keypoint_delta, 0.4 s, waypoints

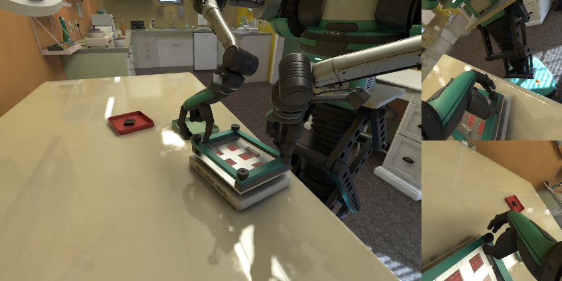R -36 283 557, 0 100 0, -92 0 39, 37, tips 15 21 125, 24 72 125, 6 73 126, -10 40 66, -22 38 59. L 180 283 467, 1 100 0, -28 0 -96, 36, tips 15 -21 124, 24 -72 125, 6 -73 125, -10 -40 66, -21 -39 60. Base. Camera 380, 0 47 88, 100 -1 0

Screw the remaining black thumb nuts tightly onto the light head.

R500500500504500498496500502t500500500m500500500r500500500l501500499 L499500503498499496501499505t500501501i500501500m500501500r500500500l500500499 B500500500
